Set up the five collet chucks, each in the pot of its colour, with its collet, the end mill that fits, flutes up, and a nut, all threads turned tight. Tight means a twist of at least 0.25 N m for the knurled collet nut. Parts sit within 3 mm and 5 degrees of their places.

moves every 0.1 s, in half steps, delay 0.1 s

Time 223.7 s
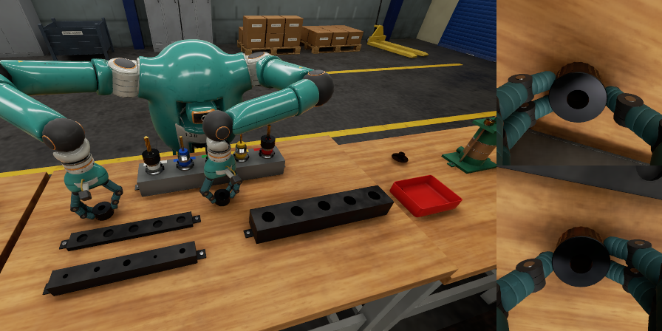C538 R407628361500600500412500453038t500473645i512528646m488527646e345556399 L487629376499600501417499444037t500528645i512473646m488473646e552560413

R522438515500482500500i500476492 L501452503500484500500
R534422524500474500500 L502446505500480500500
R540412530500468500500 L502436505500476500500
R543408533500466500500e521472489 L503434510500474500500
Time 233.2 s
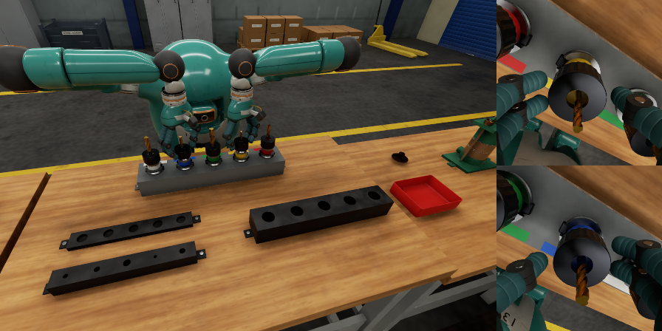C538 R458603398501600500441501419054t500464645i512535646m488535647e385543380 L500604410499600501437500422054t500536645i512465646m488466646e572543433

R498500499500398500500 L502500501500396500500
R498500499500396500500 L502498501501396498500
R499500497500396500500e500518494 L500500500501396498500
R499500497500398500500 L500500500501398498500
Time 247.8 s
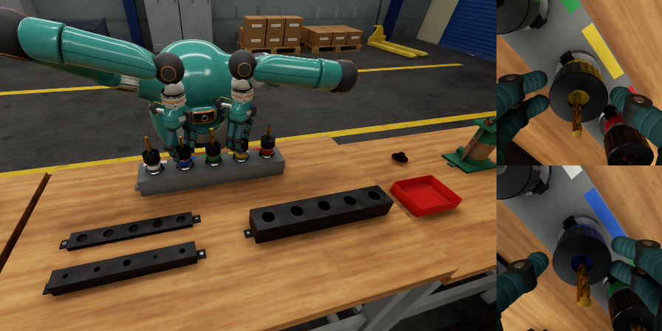C538 R458603397500600501525499597053t500464645i512535647m488534646e386529387 L501605410499600501531500595053t500536645i512465646m488465646e573557429

R501500503500396500500 L500500500500396500500
R501502503500396500500 L498500499500396500500e500478506
R501500503501398498500 L498500499500398500500
R499500502501398498500e498516493 L498498499500398500500
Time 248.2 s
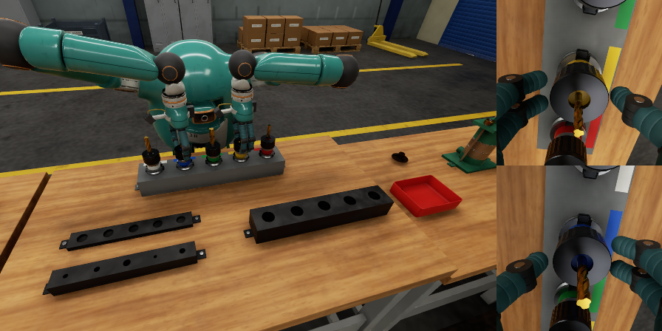C538 R459603397500600501441500581053t500464645i512535647m488534646e386534384 L500605410499600501446499584054t500536645i512465646m488465646e573552430

R500500500498398499500 L500498500501396498500
R500500500498398499500 L500500500501398498500
R499500502500398500500 L500502500500398500500e499482508
R499500502500396500500e503518493 L500500500500396500500
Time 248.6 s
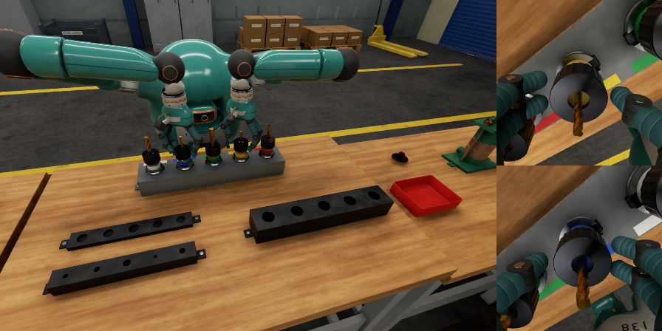C538 R459603398501600500403501526053t500464645i512535647m488534646e385537382 L500604410499600501405499532054t500536645i512465646m488465646e572549431

R499500502500396500500 L500498500500398500500
R499498502500398500500 L499498497500398500500
R499502502500398500500e500516494 L501502498501398498500
R498500499500398500500 L501500498501398498500
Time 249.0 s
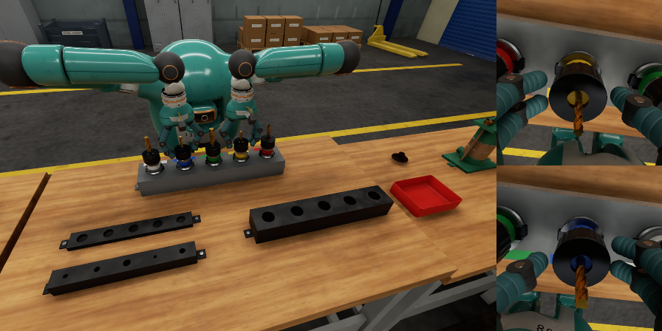C538 R458603398500600501419501442053t500464645i512535647m488534646e386542380 L500604410498600501415499447054t500536645i512465646m488465646e572544433

R498498499500398500500 L500500500500396500500e498478510
R498500499500396500500 L500500500500396500500
R498500499500396500500e500518494 L500500500501396498500
R498500499500398500500 L502500501501398498500
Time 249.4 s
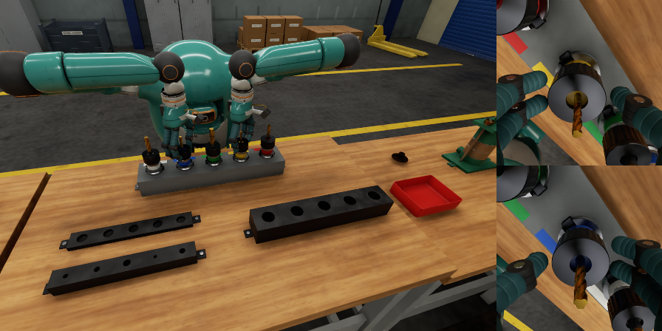C538 R458603398500600501475501403053t500464645i512535647m488534646e385546379 L500604410498600501469500405054t500536645i512465646m488465646e572541434

R500500500501398498500 L500498500500398500500
R498502499500398500500e500516496 L502500501500398500500
R499500497500396500500 L500500500501396498500
R501500498500396500500 L500500500501398498500
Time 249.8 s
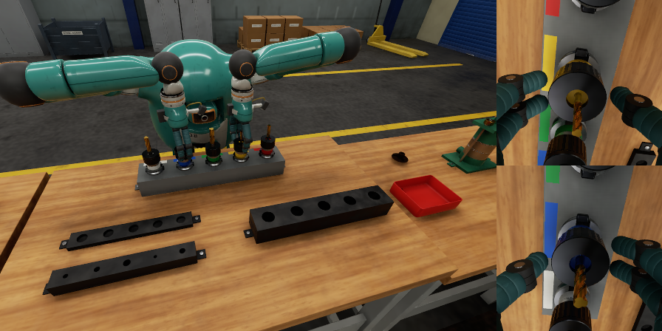C538 R458603398501600500558500419053t500464645i512535647m488534646e385551377 L501604410498600501553501415054t500536645i512465646m488465646e571536436

R501502498500398500500 L502500501501398498500e496480509
R501500498498398499500e506516496 L502500501500396500500
R501498498500404500500 L499500502500404500500
R500498500500440500500 L499498502500440500500
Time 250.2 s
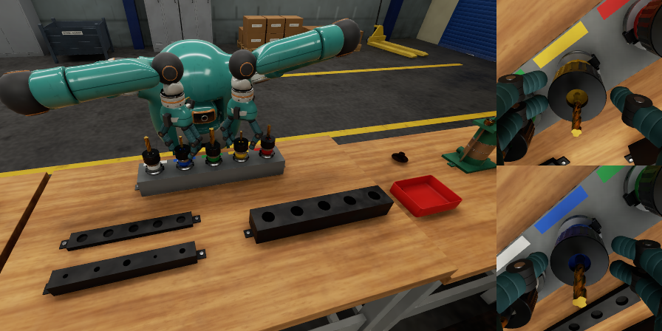C538 R458603397501600500598499482053t500464645i512535647m488534646e386555376 L501605410499600501597502477054t500536645i512465646m488465646e569532438

R500500500500480500500 L500500500
hold
R500500500500500500500 L500500500500500500500
hold
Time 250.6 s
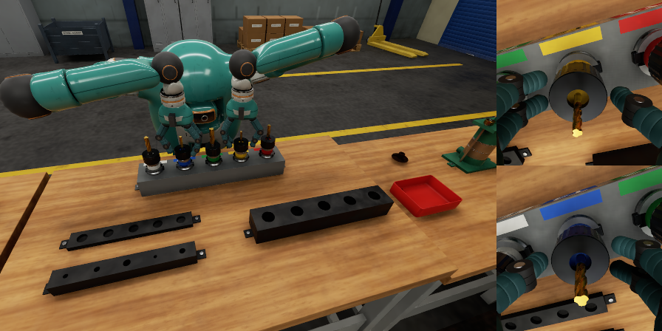C538 R458603397501600501600499500053t500464645i512535647m488534646e387556376 L501604410498600501600502494054t500536645i512465646m488465646e569532438

Rt500504500i500496500m500496500 Lt500496500i500504500m500504500
R500500500500502500500t500505500i500495500m500495500 L500500500500502500500i500505500m500505500
R500500500500504500500i500495500m500495500 L500500500500504500500t500495500i500505500m500505500
Rt500505500i500495500m500495500 Lt500496500i500505500m500505500
Rt500504500i500495500m500495500 Lt500496500i500505500m500505500
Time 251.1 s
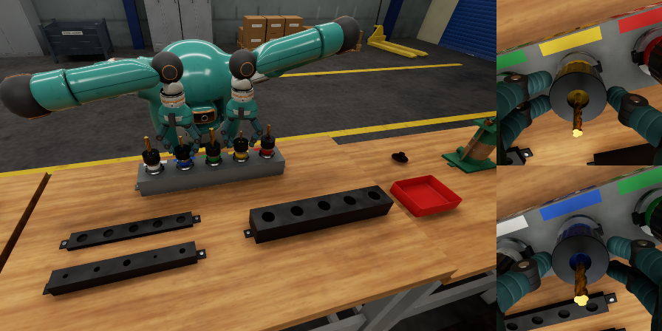C538 R458603397501600501600499498045t500469645i512531647m488530647e386556376 L501604410498600501600502493045t500531645i512470647m488470646e569532438

Rt500504500i500495500m500495500 Lt500499500i500505500m500505500
R500500500500508500500t500504499i500496499m500497499 L500500500500508500500t500496499i500504499m500503499
R500502500500542500500t500516496i500488497m500488497 L501500498500542500500t500484496i500512497m500511497
R500502500500578500500t500527490i500479493m500480493e496480505 L501500498500578500500t500473490i500520494m500519494e502510494
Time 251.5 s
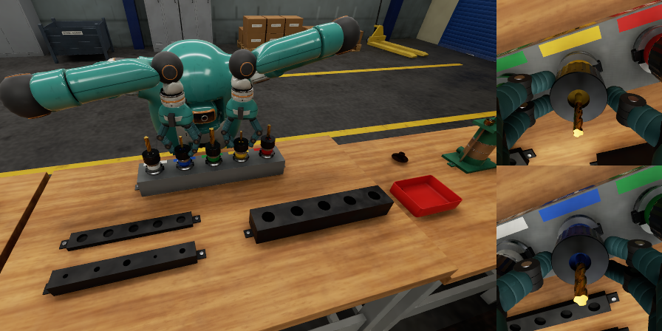C538 R458603397501600501600499492040t500471645i512529647m488527647e386556376 L501604410499600501599502486041t500530645i512472647m488472647e569532438

R499500502500596500500t500530488i500477493m500478493 L501500498500596500500t500471488i500523492m500522493
R499500502500602500500t500530487i500476492m500477492 L498500499499602502500t500471488i500525492m500524492
R501500503500602500500t500530488e498480506 L498500499499602502500e507518494
R501500503500602500500 L498500499499604502500
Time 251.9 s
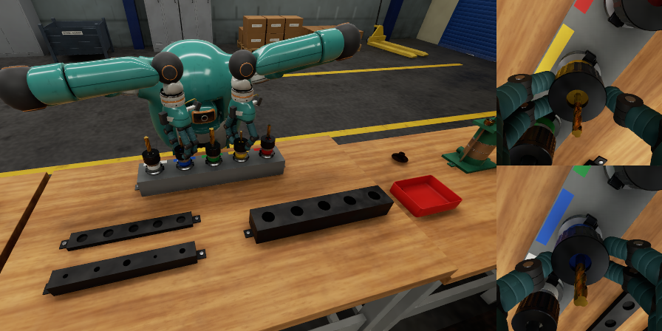C538 R457603398500600500569500428038t500472645i512527646m488526646e386552377 L501605410498600501565502424038t500527645i512473646m488473646e570536436

R502500501500602500500 L498500499500604500500
R502500501502602501500e500480506 L498500499500602500500e501514492
R504500501501604498500 L500500500499604502500
R504500501500604500500 L500500500499604502500
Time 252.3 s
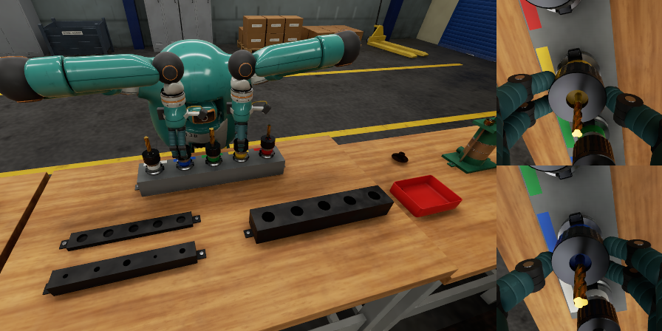C538 R458603398500600501498501400038t500472645i512527646m488526646e385547378 L500605410499600501492501400038t500527645i512473646m488473646e571540434

R504500500500602500500e502478507 L500500500499602502500e504516495
R503500499500604500500 L500500500500602500500
R503500499500604500500 L500500500498602499500
R503500499500604500500e499480508 L500500500499604502500e505516493
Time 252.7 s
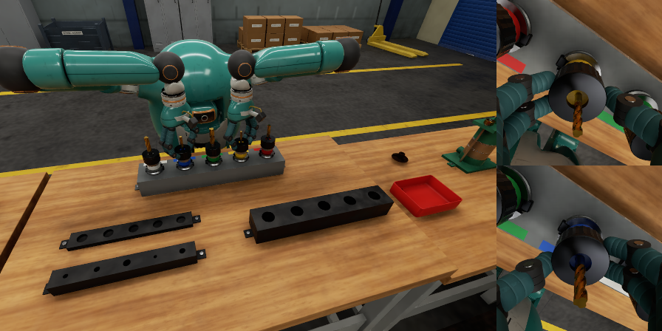C538 R458603398500600500422500438037t500472645i512527646m488526646e386542380 L500605410499600501418500443038t500527645i512473646m488473646e572545432

R503500497500602500500 L500500500499604502500
R503500497500602500500 L500500500499604502500
R501500496500604500500e501480509 L500500500500604500500e502514494
R501502496500602500500 L503500499500602500500
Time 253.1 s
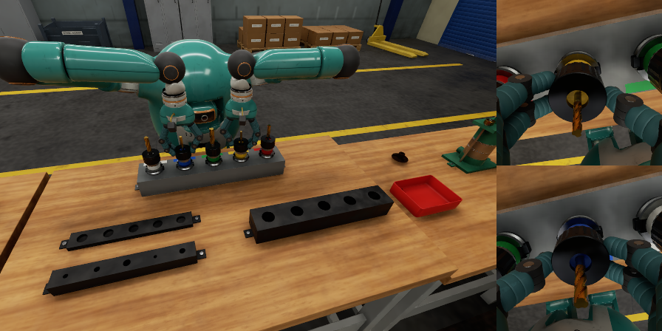C538 R458603398500600500400500501037t500473645i512528646m488526646e386539381 L500605410499600501400499508038t500527645i512473646m488473646e572548431

R501502496500602500500 L503500499501602503500
R501500496500602500500e498478510 L501502498501602503500e503518497
R500502496500602500500 L501500498500602500500
R500502496500604500500 L500500500500604500500
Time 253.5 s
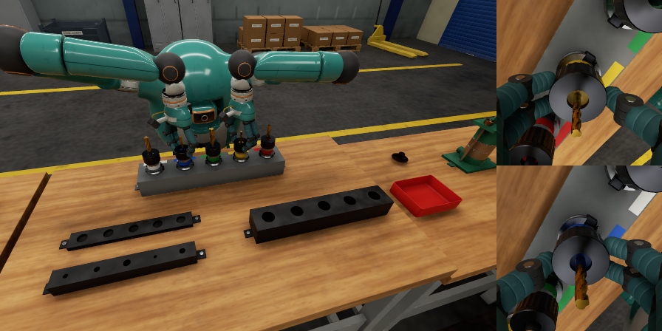C538 R459603398500600501430500571037t500473645i512528646m488526646e386535383 L500605410499600501435499576038t500528645i512473646m488473646e573551430

R498502495500604500500e499478513 L501502498500602500500
R498502495500604500500 L503502499501604503500e504516500
R497502497499602502500 L503502499502604501500
R497502497499604502500 L501502498500604500500
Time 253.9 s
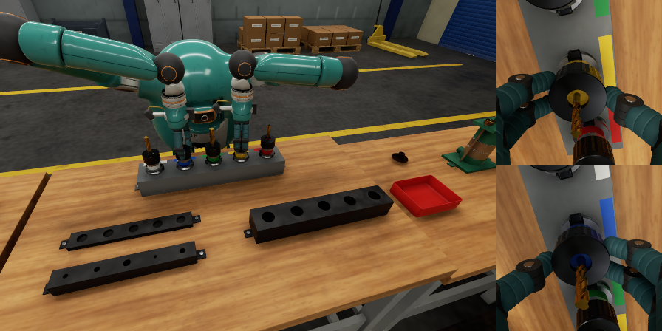C538 R459604397501600501501499600037t500473645i512528646m488526646e386530386 L501605410498600500508500600038t500528645i512473646m488473646e573555429

R497502497500602500500 L501502498500602500500
R496502499500602500500e501476515 L501502498502602501500e500516496
R496502499500602500500 L501502496502602501500
R496502499499596502500 L501502498500596500500
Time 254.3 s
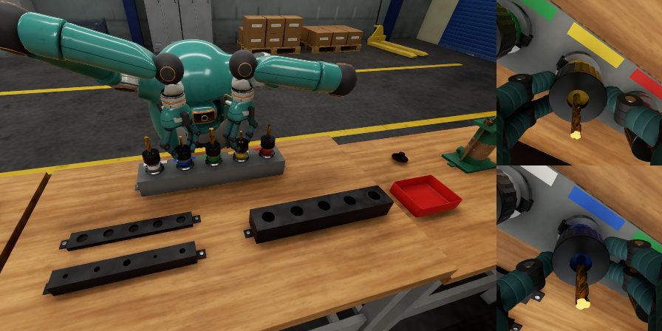C538 R458604397501600500571499570037t500473645i512528646m488526646e386526388 L501605410498600501576501565038t500528645i512473646m488473646e573560428

R496502499501560503500 L501500498500560500500
L501500498501522498500
R498502499500504500500
hold
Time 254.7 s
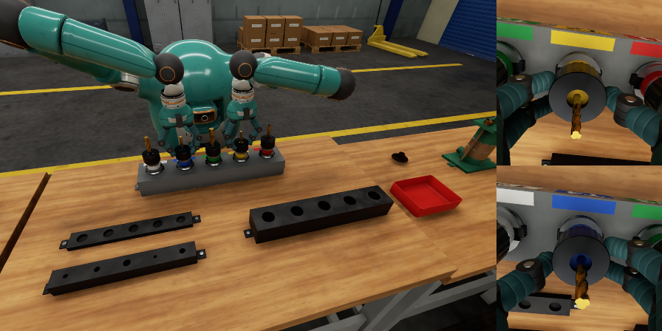C538 R458604397501600500592499540037t500473645i512528646m488526646e387523390 L501605410499600501594501533038t500528645i512473646m488473646e572562427

hold
R498502499500496500500t500522492i500482495m500482495 L501502498500496500500t500478492i500519494m500518495
R498502499500494500500t500508498i500494499m500494499 Lt500492498i500507499m500506499
Rt500499500i500501500m500501500 Lt500501500i500499500m500499500
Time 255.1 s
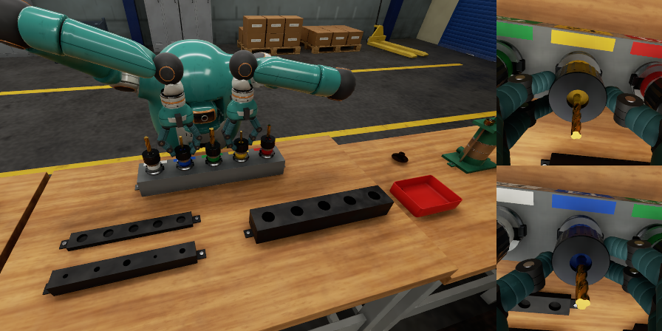C538 R458604397501600500591499541038t500473645i512528646m488527646e386523390 L501605410498600501594501535038t500528645i512473646m488473646e572562427

R498502499502492501500t500498500i500502500m500502500 L501502498501490498500t500502500i500498500m500498500
R500502500500458500500t500497500i500502500m500502500 L500502500501454498500t500503500i500497500m500497500e501486503
R501502498500420500500t500496500i500503500m500503500 L500500500500416500500t500504500i500496500m500496500
R501500498500404500500t500493500i500505500m500506500e500516489 L499498502500396500500t500506500i500494500m500495500
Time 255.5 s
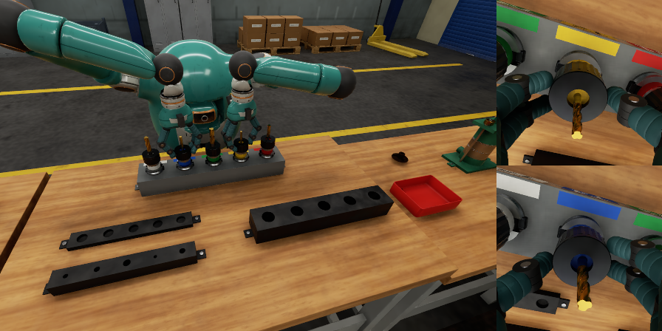C538 R458604397501600501579499561044t500470645i512531647m488530646e386524389 L501605410499600501583500556044t500531645i512470647m488470646e572561427

R503498499500400500500t500495500m500506500 L497498501500392500500t500504501i500496500
R504498501498398499500i500502500m500504500 L497500501501390498500m500497500
R502502501498398499500m500501500 L500502500501392498500e502476507
R502500501500396500500 L500500500500392500500
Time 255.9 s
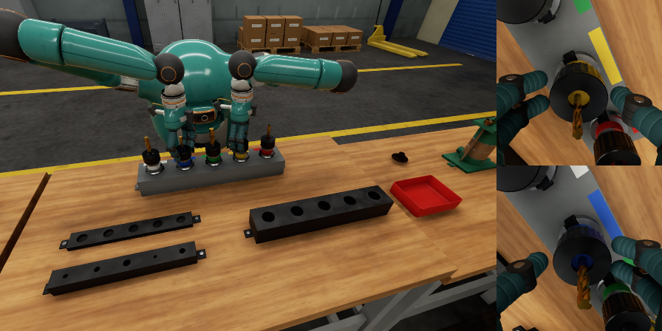C538 R458604397501600500505500600054t500464645i512535647m488535646e386530386 L501605410499600501505499600053t500536646i512465647m488466646e573556429

R501500503500398500500 L499498502500390500500
R501500503500398500500e501516492 L500500500500390500500
R502500501500398500500 L498500499500392500500
R502500501500398500500 L498500499501390498500e499480504
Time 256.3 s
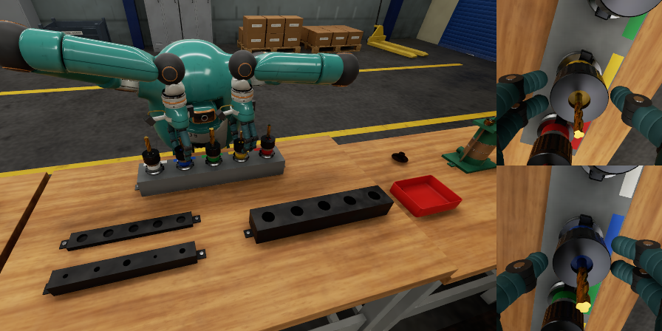C538 R459604397500600500441500581054t500464645i512535647m488535646e386533384 L500605410498600501438498578053t500536646i512465647m488465646e573553430

R499500502500396500500e499518491 L499500497501390498500
R499500502501398498500 L500500500500392500500
R499500502501398498500 L500498500498390499500
R499502502500398500500e501520492 L500502500501390498500
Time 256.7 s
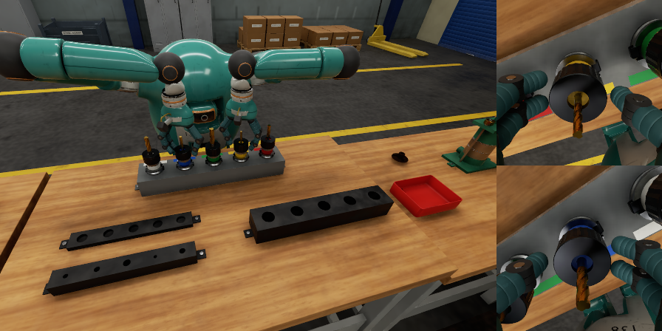C538 R459604398501600501401501516054t500464645i512535647m488535646e385537382 L500605410498600501400498506053t500536646i512465647m488465646e572548431

R499500502498398499500 L499500497500392500500e497478507
R499500502500398500500 L501500498500390500500
R499498502500398500500 L500498500501390498500
R498500499500398500500e498514495 L500500500501390498500
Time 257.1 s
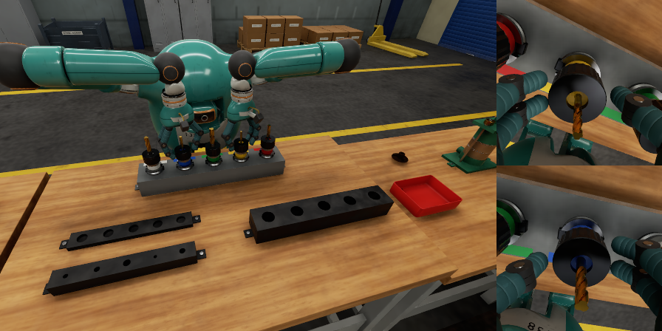C538 R458604398500600501418501442054t500464645i512535647m488535646e386542380 L500605410499600501428500430053t500536646i512465647m488465646e572544433

R498500499500398500500 L500500500500392500500e496478509
R498500499500396500500 L502500501500392500500
R498500499500396500500 L502498501501390498500
R498500499500398500500 L501500498501390498500
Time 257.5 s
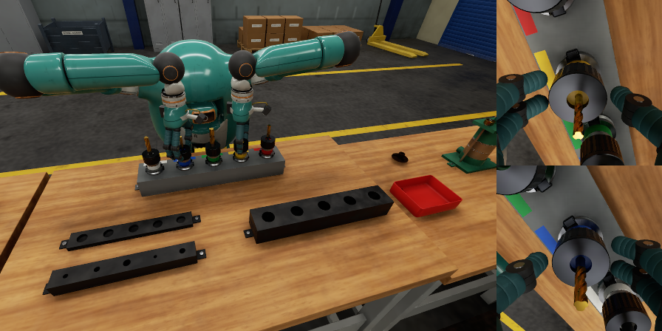C538 R458604398500600501483501401054t500464645i512535647m488535646e386546379 L501605410499600501503501400053t500536646i512465647m488465646e571540434

R498500499501398498500e500516496 L501500498500392500500e495478509
R498500499500396500500 L502500501500390500500
R501500498498398499500 L501500503500392500500
R501502498500400500500e502518494 L499500502501392498500e495478509
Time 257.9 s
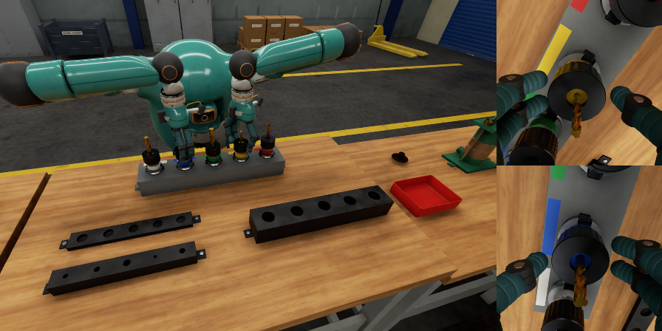C538 R458603398500600500557500418054t500464645i512535647m488535646e385550378 L501605410498600501576502435053t500536646i512465647m488465646e571536436

R501500498500398500500 L500500500501398498500
R499498497500398500500 L500500500500436500500
R501500498500406500500e501514496 L500500500500478500500
R501500498500440500500
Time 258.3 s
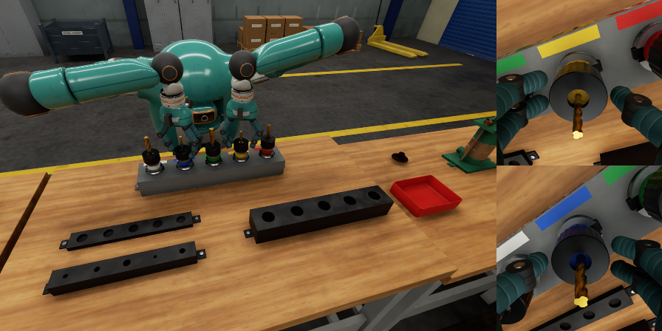C538 R458603397501600501598499481054t500464645i512535647m488535646e386555376 L501605410499600501599502488053t500536646i512465647m488465646e569532437

R500500500 L500500500
hold
hold
R500500500500502500500t500504500i500496500m500496500 L500500500500502500500t500496500i500504500m500504500
R500500500500504500500i500495500m500495500 L500500500500504500500t500495500i500505500m500505500
